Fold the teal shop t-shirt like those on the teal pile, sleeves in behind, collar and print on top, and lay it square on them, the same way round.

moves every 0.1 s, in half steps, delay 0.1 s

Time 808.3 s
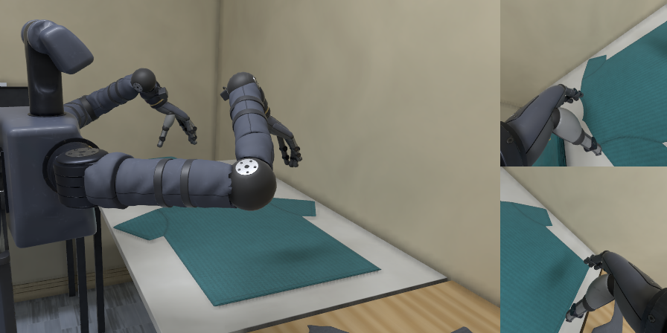C515 R515575536500600500584500555096t515488623i521606624m504606625r487607622l472604602e500562449 L444582614500600500416500445096t515512623i521394624m504394625r487393622l472396602e363565645

hold
R500496500 L500496500
R500486500e500486500 L500486500e500486500
R500472500e500472500 L500474500e500472500
R498460499e500460500 L498460499e500460500
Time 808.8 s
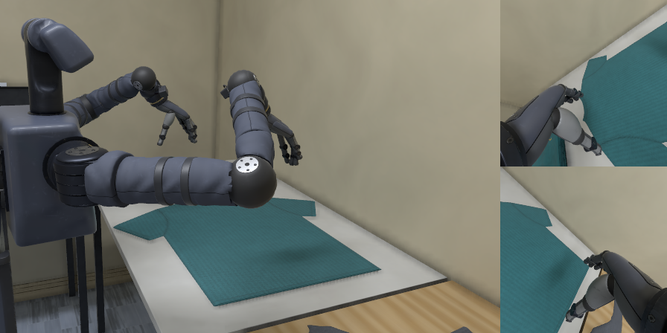C515 R515573536500600500584500555096t515488623i521606624m504606625r487607622l472604602e500561449 L445580614500600500416500445096t515512623i521394624m504394625r487393622l472396602e363563645

R498452499e500454500 L498452499e500454500
R500446500e501450503 L500446500e503450499
R500448500e501452503 L500448500e503452499
R500450500e500452500 L500450500e502452501
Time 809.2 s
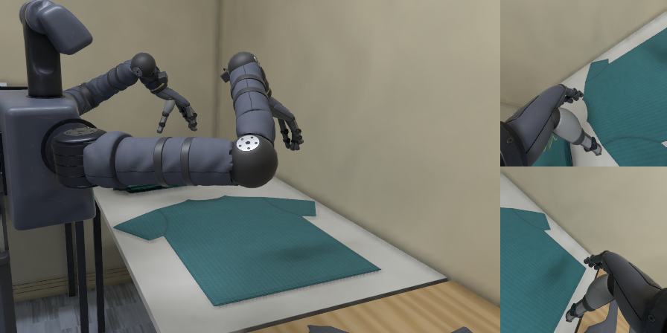C515 R515563536500600500584500555096t515488623i521606624m504606625r487607622l472604602e500552450 L444570614500600500416500445096t515512623i521394624m504394625r487393622l472396602e363554645

R500452500e500452500 L500452500e500452500
R500454500e500454500 L500454500e500454500
R500456500e500456500 L500454500e500454500
R500456500e500456500 L500454500e500456500
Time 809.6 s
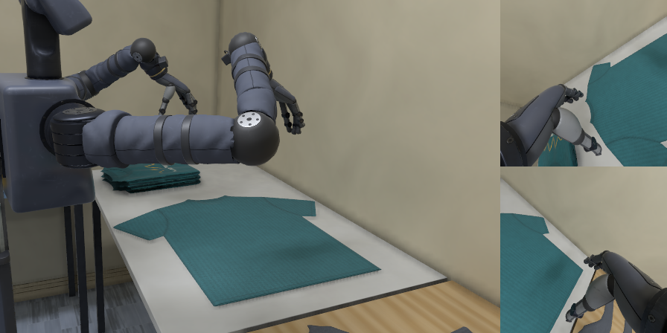C515 R515553536500600500584500555096t515488623i521606624m504606625r487607622l472604602e500541450 L444560614500600500416500445096t515512623i521394624m504394625r487393622l472396602e364544645

R500458500e500458500 L500458500e500458500
R498458499e500458500 L499460497e500458500
R498458499e500458500 L499458497e500458500
R500460500e499460497 L500460500e500460500
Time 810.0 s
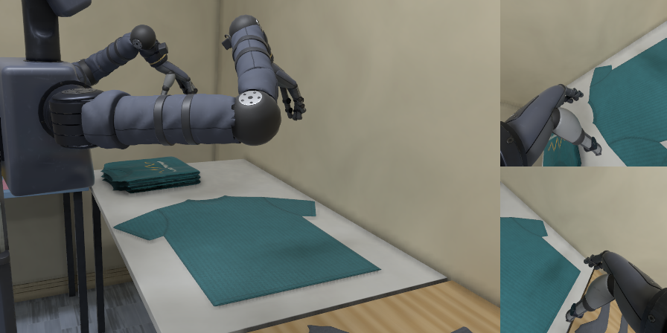C515 R514543536500600500584500555096t515488623i521606624m504606625r487607622l472604602e500532450 L444550613500600500416500445096t515512623i521394624m504394625r487393622l472396602e364535645

R500470500e499466497 L500470500e497466501
R500482500e500476496 L500482500e496474500
hold
hold
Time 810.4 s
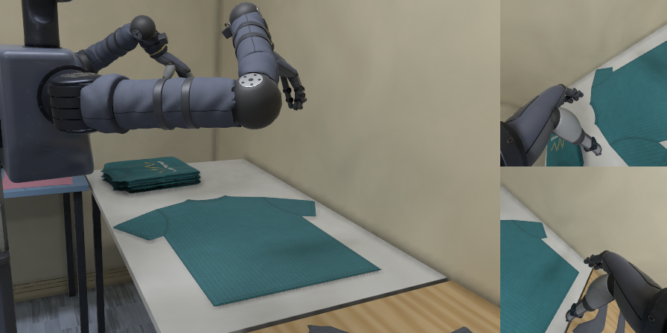C515 R514538536500600500584500555096t515488623i521606624m504606625r487607622l472604602e500525449 L444545613500600500416500445096t515512623i521394624m504394625r487393622l472396602e363527645

hold
hold
hold
R497510494t500502501i500499500m500499500r500498500l500499501 L493502505500494500500
R493522487500502500500t500508502i500496501m500498500r500496500l500498501 L487508511500490500500
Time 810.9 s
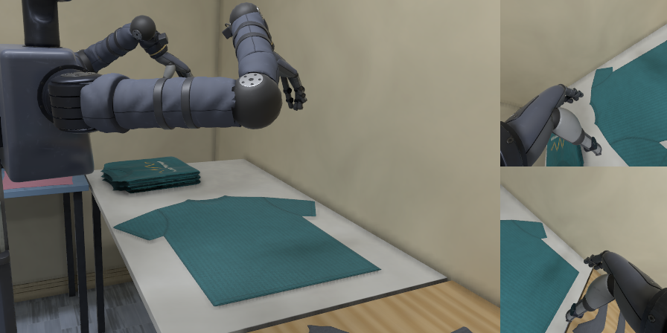C515 R515538536500600500584500555096t515488623i521606624m504606625r487607622l472604602e500525449 L444545614500600500416500445096t515512623i521394624m504394625r487393622l472396602e363527645

R490530484t500503501i500498501r500497500l500498501 L483512516500486500500
R489534483500502500500t500510502i500494502m500494500r500497500l500498501 L482512518500484500500
R490538481t500500499i500498500m500497500l500500501 L481514519500482500500
R489542478500502500500t500503500i500497500m500500501r500497500l500497502 L477516522500480500500
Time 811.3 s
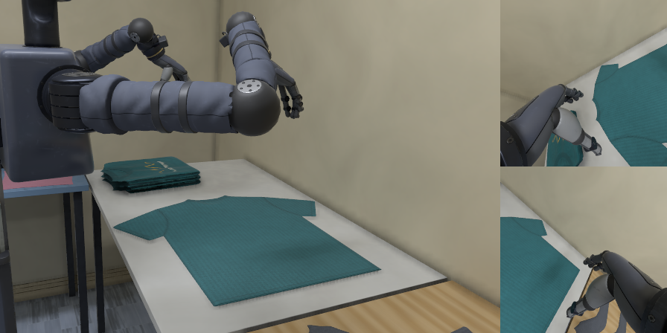C515 R513544533500600500584500554093t515494625i521602626m504603625r488603622l472602604e499528445 L441547617500600500422500437096t515512623i521394624m504394625r487393622l472396602e360528645

R488546476t500509501i500494500m500498500 L476516524500480500500
R486548475500504500500t500502500i500500501m500499500r500496500l500497502 L475516523500478500500
R486550475t500508501i500497501m500496500 L473518526500476500500
R486554475499504502500t500497499i500499499m500496500r500497500l500498501 L472520528502476501500
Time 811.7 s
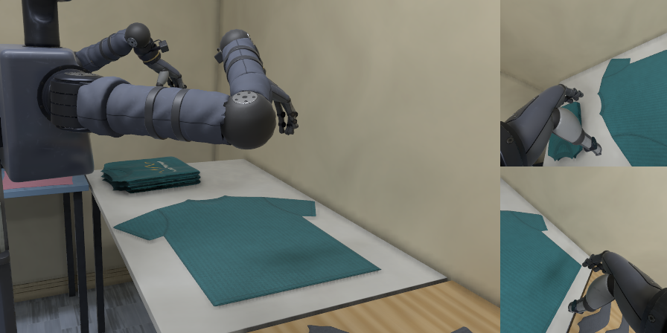C515 R510554528500600500585499552082t515502626i521597626m504600626r488599622l472599605e497532438 L436551621500600500432500426096t515512623i521394624m504394625r487393622l472396602e355529645

R484556474i500501499m500496500r500498500 L472520528502474501500
R483558471500502500500t500498499i500503498m500496500r500497500l501498501 L472520528500474500500
R483558471500504500500i500499499m500496500l501498501e479508458 L469522529500474500500
R483558471500504500500t500503500m500496500r500496500l500497501e479508467 L468522531500472500500
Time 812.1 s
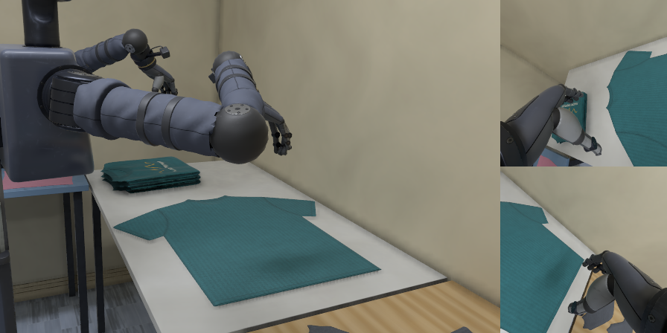C515 R507566522500600500586500551082t515500625i521597626m504596626r488595622l472596606e493537431 L430555628500600500447500415096t515512623i521394624m504394625r487393622l472396602e350531645

R483558471500504500500t500502500i500496500m500497500 L468520531500472500500
R483560471t500504500i500498500m500499499r500497500l500497501 L468522531500472500500
R484560469500502500500t500515500i500493501m500496500r500498500 L471522530500472500500
R484558469500504500500t500503500i500496500m500496500r500497500l500497501 L471522530500474500500
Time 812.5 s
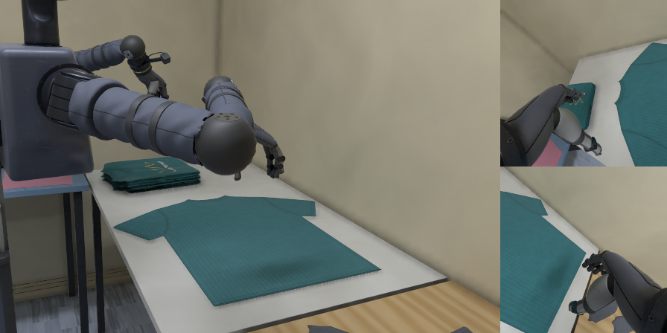C515 R504578516500600500588500548075t515503625i521593626m504592625r488591622l472593608e489539423 L424560634501600500466500406096t515512623i521394624m504394625r487393622l472396602e344532644

R485556472500504500500 L472520528502474501500
R484554474t500497500i500498500m500497500r500496500l500497501 L470520527501474503500
R486552475500502500500t500502500i500501500m500499500 L473520526499476502500
R486550475500504500500t500510500i500497500m500498500r500497500l500497500 L476518526500478500500
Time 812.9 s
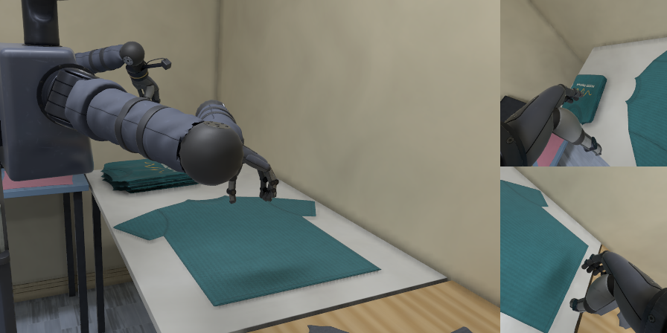C515 R500590510500600500589500546066t515507625i521588626m504588625r488588622l472590609e484541417 L417564640500600500485500401096t515512623i521394624m504394625r487393622l472396602e339533643

R487546477t500502500m500497500r500498500l500498500 L476516524500480500500
R487544477500502500500t500501500i500497500m500495500r500497500l500497500 L477516522500480500500
R488540480500502500500i500496500 L478514520500482500500
R490536481500502500500t500505500i500498500m500499500r500496500l500497500 L481512519502484501500
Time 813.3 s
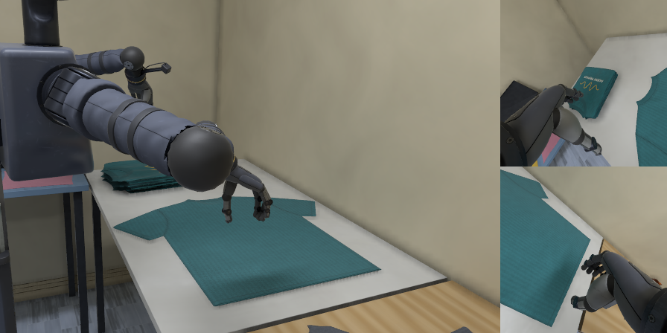C515 R498601505500600500590500544058t515512625i521586626m504584625r488584622l472586609e480542413 L412568645500600500501500400096t515512623i521394624m504394625r487393622l472396602e336534642

R492532485500502500500t501516498i500493499m500497499 L485512517502484501500
R494528486t500500499i500499500m500499500 L486510513500486500500
R497516494t500495500i500499500m500499500 L492506507
hold
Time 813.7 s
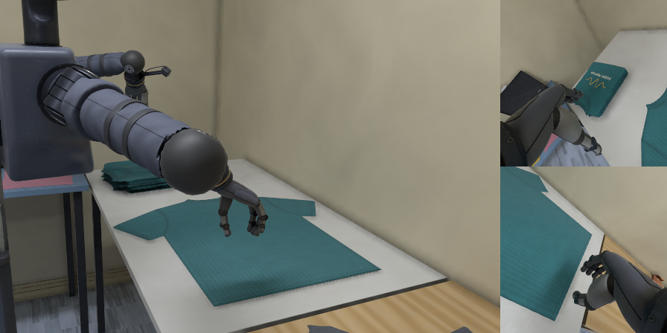C515 R496608501500600500590500543044t516521624i521580625m504581625r488581622l472583609e478543411 L409571649500600500512500401096t515512623i521394624m504394625r487393622l472396602e334534641

R498500499i500499500 L500500500
hold
Rt500504500i500496500m500496500r500496500l500496500 L500502500r500503500l500502501
R498504499t500505500i500495500m500495500r500495500l500495500 L501512498500504500500t500494502i500503501m500502500
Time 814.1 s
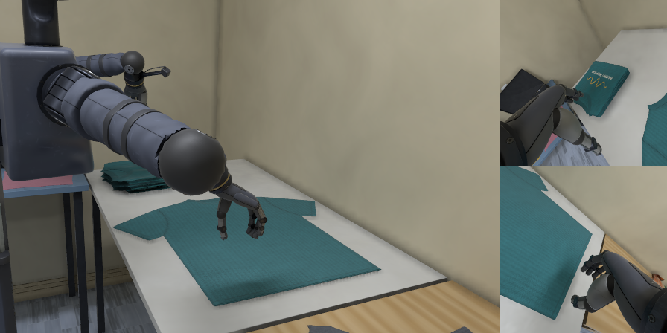C515 R495608501500600500590500543052t515514624i521580626m504581625r488580622l472583609e478543411 L408571649500600500513500401096t515512623i521394624m504394625r487393622l472396602e333534641

R497508496500502500500m500495500 L499524497500508500500t500497501m500503500r500503500
R497510496t500507499i500496499m500499500 L498534495500512500500t500494502i500503501r500502500l500501501
R496510495t500501500i500499500m500499500 L498538495500514500500t500484503i500509502m500506500r500504500l500503502
R496512495 L499540493500514500500t500498500i500503500m500501500l500502501
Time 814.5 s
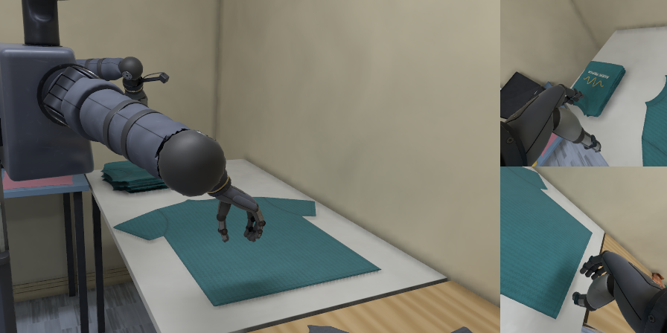C515 R495610500500600500590500543040t515521624i521574625m504576625r488576622l472578609e478543411 L408577649500600500506500400094t515506625i521398625m504397625r488397622l472398604e331535641

R496514495 L500542491500514500500t500494501i500504501m500502500r500504500l500504502
R496516495 L501546489500516500500t500505498i500499499m500504500r500503500l500502501
R496516495 L499548488500518500500t500498500i500502500m500503500r500504500l500502501
R494516495 L499550484500518500500t500486501i500508501m500505500
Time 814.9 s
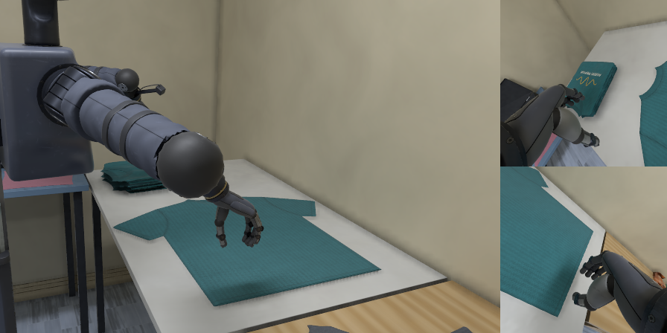C515 R494613499500600500590500543041t515519624i521575626m504575625r488576622l472578609e477544410 L408586647500600500495500400084t515501625i521403626m504402625r488402622l472403606e328536639

R494516495 L500550482500520500500t500499499i500503499m500505500r500504500l500502501
R494518495 L499552479498520499500m500505500l500502501
R494520495 L499552479498520499500t500505498i500499499m500505500r500504500l500503501
R494520495 L499550477501522498500t500500499m500501500r500503500
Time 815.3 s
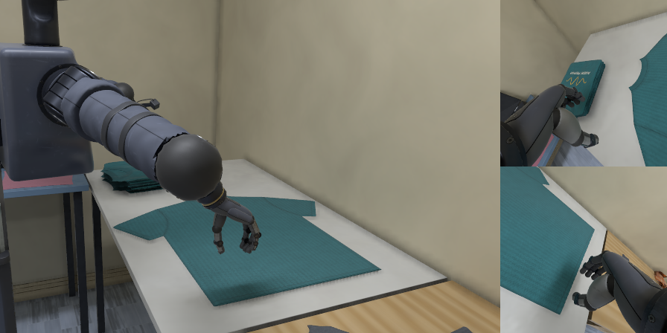C515 R493617498500600500590500543041t515519624i521575626m504575625r488576622l472578609e477544410 L408597643500600500480500402077t515498625i521407625m504407625r488407621l472406607e326537638

R495520493 L499550475501524498500t500489501i500507501m500503500r500504500l500503501
R494520495 L499548472500524500500t500496500i500505500m500504500r500503500
R492522494 L500548470500524500500t500496500m500505500r500504500l500504501
R494522495 L500546469500524500500i500502499m500504500r500503500
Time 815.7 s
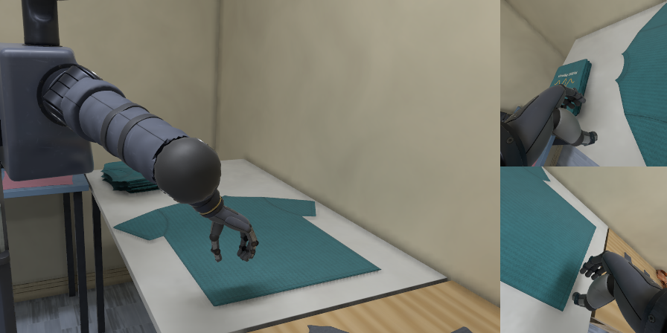C515 R491621497500600500590500543041t515519624i521575626m504575625r488576622l472578609e476546410 L408608637500600500464500407066t515492625i521412626m504412625r488411621l472409609e324538637

R495522493 L500544466500524500500t500493500i500503500m500502500r500505500l500504500
R494522495 L500540462500524500500t501482499i500509500m500505500
R494522495 L501538455500524500500t499500500i500501500m500502500r500504500l500504500
R494522495e505504507 L501534451500524500500t500495500i500506500m500505500e510510503
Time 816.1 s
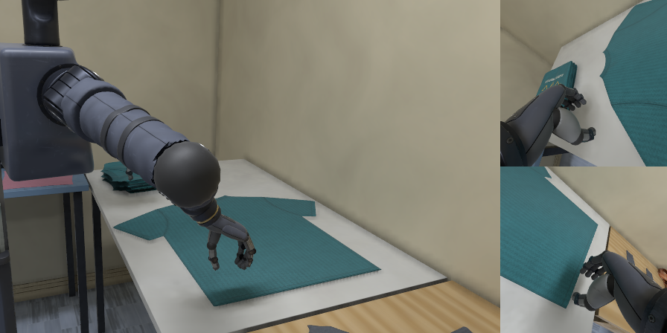C515 R490626496500600500590500543041t515519624i521575626m504575625r488576622l472578609e476547410 L408617630500600500448500415049t516481624i521419625m504416625r488416621l472414609e324540637

R496522495 L500534448498524499500t499504500i500503500m500504500r500504500l500504500e512510504
R497522496 L501532446498524499500t500497500i500502500m499500500
R495522497 L499532445500524500500t500492499i500504500m500501500r500504500l500504500
R495520497 L499530445500522500500t500499500i500501500
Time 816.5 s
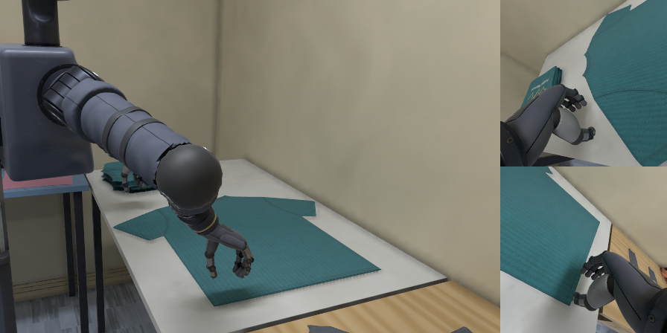C515 R489631495500600500591500543041t515519624i521575626m504575625r488576622l472578609e477548411 L408624618500600500433500426048t515482624i521421625m504419625r488421622l472419609e327543638

R496520495 L499530445500522500500t500494499i500505499m500504499r500503500l500503500
R496520495 L499530450500522500500t500503500i500502500m500503500
R495518497 L500528453500520500500t500499500m500501500
R496518498 L500528457500518500500t500504500m500503500
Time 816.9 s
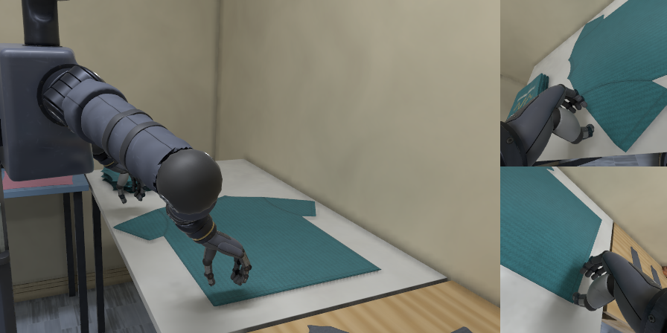C515 R488635494500600500590500543041t515519624i521575626m504575625r488576622l472578609e477550412 L408631607500600500422500438040t515479624i521425625m504422625r488424622l472422609e330549638

R496518498 L499528459500516500500
R497516496 L499528463500516500500t500502500m500502500
R497514496 L500526466500516500500
R496514498 L500524469498514499500
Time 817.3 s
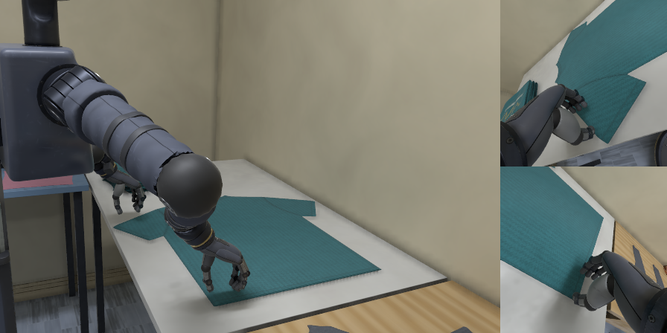C515 R488639494500600500590500543041t515519624i521575626m504575625r488576622l472578609e477552412 L408637599500600501415500448042t515481624i521425625m504425625r488424622l472422609e333555638

R498514499 L501522471498512499500
R498512499 L500520473500510500500
R498510499 L500518478500510500500
L500510487
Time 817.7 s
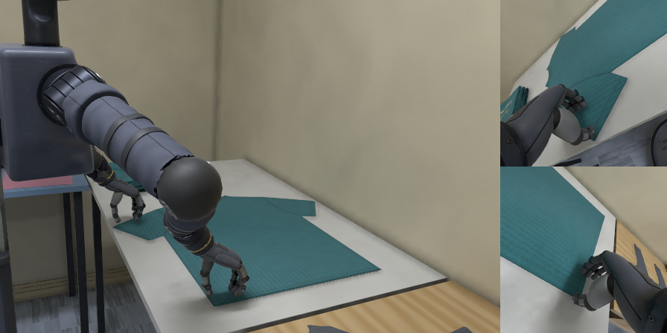C515 R487642493500600500590500543041t515519624i521575626m504575625r488576622l472578609e477553413 L408641593500600500411500455042t515481624i521425625m504425625r488424622l472422609e336559637

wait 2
R500500500
L500500500
R500504500 L500502500
R500506500
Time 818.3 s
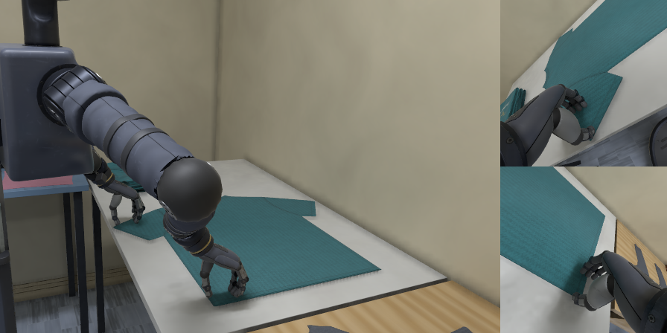C515 R487642493500600500590500543041t515519624i521575626m504575625r488576622l472578609e477554413 L408642592500600500410500457042t515481624i521425625m504425625r488424622l472422609e337560637

R500506500 L500504500
R500506500
R500506500 L500502500
R498506499 L500502500
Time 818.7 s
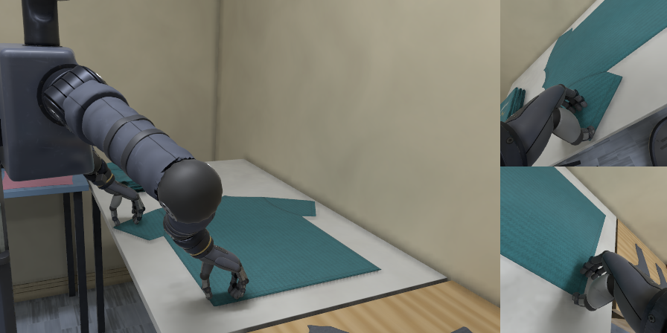C515 R487643494500600500590500543041t515519624i521575626m504575625r488576622l472578609e477555413 L408643592500600500410500457042t515481624i521425625m504425625r488424622l472422609e337561637

R498508499 L500504500
R500508500
R500506500 L500502500
R500506500 L500502500
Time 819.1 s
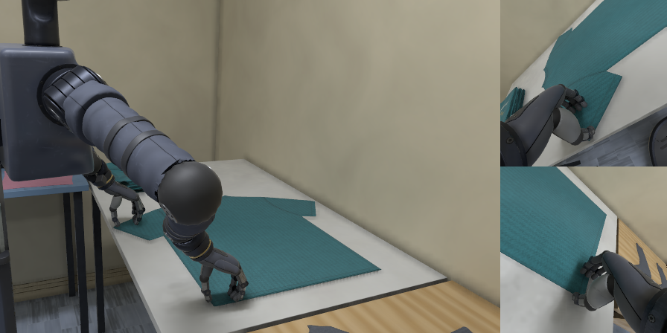C515 R487645493500600500590500543041t515519624i521575626m504575625r488576622l472578609e477556414 L408643592500600500410500457042t515481624i521425625m504425625r488424622l472422609e337561637

R500508500 L500504500
R500508500
hold
Ri501501500 L502502501
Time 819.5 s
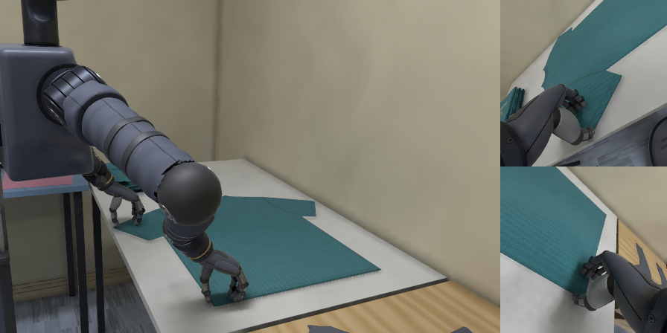C515 R487645494501600501590499543040t515519624i521574625m504574625r488576622l472578609e477556414 L408644591500600500410500457042t515481624i521425625m504425625r488424622l472422609e337561636

hold
R498506499i501502500m499501501
Rm499502501
hold
L500500500
Rm500502502 L500502500
Ri500502501
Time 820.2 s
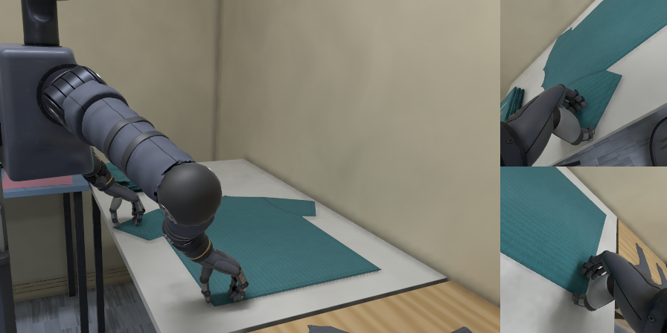C515 R487645494501600501590499543041t515519624i521575625m504575625r488576622l472578609e477556414 L408644592500600500410500457042t515481624i521425625m504425625r488424622l472422609e337562636

L501502498
Rm500502501 L501502498
L502504501
hold
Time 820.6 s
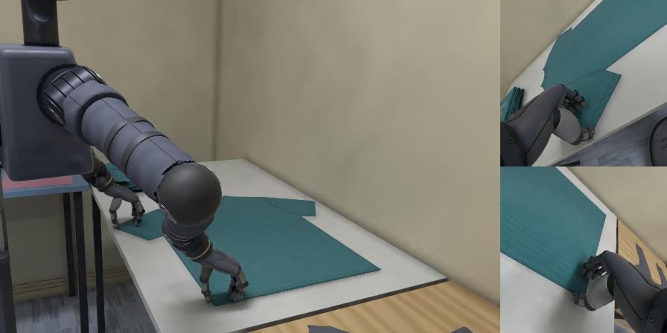C515 R487645494501600501590499543041t515519624i521575626m504575625r488576622l472578609e477556414 L408645591500600500410500457042t515481624i521425625m504425625r488424622l472422609e337562636

Ri501501500 L502504501
R501506498 L500504500
L500504500
Rm500503501 L500504500
hold
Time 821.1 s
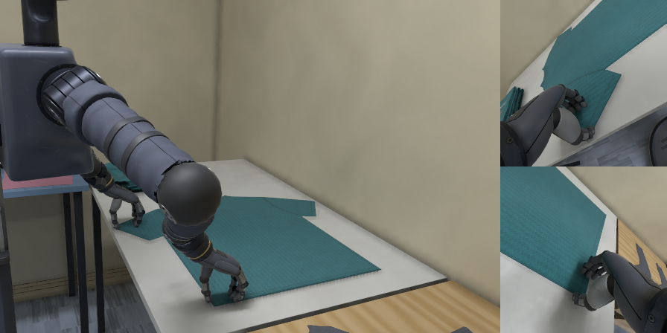C515 R487645493501600501590499543041t515519624i521575625m504575625r488576622l472578609e477556414 L408645592501600500410500457042t515481624i521425625m504425625r488424622l472422609e337562636

Lt500500501
Ri500501500 L500506500
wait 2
Rm500501500r500497500l500497500 L500504500t500499500r500503500l500503500
Rt500505499i500498500m500499500r500494500l500494500 Lt501494499i500503500m500501500r500507500l500506500
Rt500501500m500498500r500499500l500499500 Lt501490498i500505499m500502500
R500506500t500504500i500498500m500499500r500497500l500497500 Lt501490498i500505499
